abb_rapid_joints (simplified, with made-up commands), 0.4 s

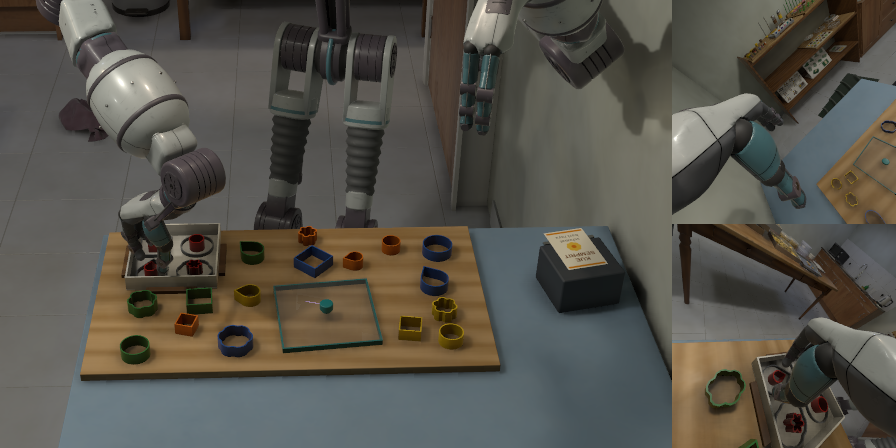R joints 94 19 -112 74 -95 101 -9, 686 -131 840, -6 1 -100, -41 -91 2, 21, tips 21 29 154, 22 87 155, 9 54 93. L joints 66 48 -12 101 51 -103 17, 714 441 1279, 0 0 -100, -100 0 0, 119, tips 21 13 152, 30 -130 154, 6 -130 154. Torso joints 539. Base. Camera 2160 613 2077, -79 -21 -58, -27 96 1
T_ROB_R: MoveAbsJ [93.7,18.5,-111.9,73.7,-95.3,101.5,-9.1], v10, fine, tool0;
T_ROB_R: g_MoveTo 20.8;
T_ROB_R: Set_thumb [21.4,29.3,153.5];
T_ROB_R: Set_index [22.4,86.7,154.7];
T_ROB_R: Set_middle [8.9,54.3,92.7];
T_ROB_L: MoveAbsJ [66.0,48.0,-12.1,101.2,51.0,-103.4,17.0], v10, fine, tool0;
T_ROB_L: g_MoveTo 119.0;
T_ROB_L: Set_thumb [21.4,13.5,151.9];
T_ROB_L: Set_index [29.9,-129.6,153.6];
T_ROB_L: Set_middle [5.8,-130.1,154.5];
Set_torso [539.0];
Set_base [0.0,0.0,0.0];

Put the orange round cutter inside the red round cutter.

T_ROB_R: MoveAbsJ [96.9,18.4,-112.0,79.1,-94.7,103.2,-9.4], v150, fine, tool0;
T_ROB_R: g_MoveTo 28.7;
T_ROB_R: Set_thumb [21.6,23.7,153.5];
T_ROB_R: Set_index [21.8,91.8,154.7];
T_ROB_R: Set_middle [8.9,54.7,93.3];
T_ROB_L: MoveAbsJ [65.9,48.0,-12.1,101.2,51.1,-103.4,16.9], v10, fine, tool0;
Set_base [0.1,0.0,0.0];
